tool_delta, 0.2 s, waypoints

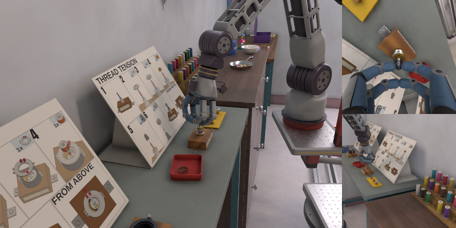R 46 408 811, -29 94 -18, 52 0 -85, 10, tips 19 -13 131, 18 13 131, -18 6 127, -18 -7 127. Base. Camera 484, -3 41 91, 100 7 0

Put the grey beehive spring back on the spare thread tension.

R502500507500500501490t500506497i500491496m500498499r500502499 B500500500
